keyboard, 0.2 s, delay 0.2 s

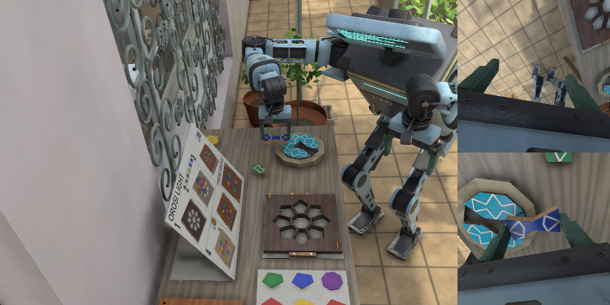R 62 994 1257, -1 100 1, -99 -1 11, 82. L 386 806 867, 0 100 0, -69 0 72, 110. Base. Camera 1085, -7 64 76, 99 11 0

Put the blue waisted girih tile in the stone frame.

R> d23 f1 s5 e8 x10
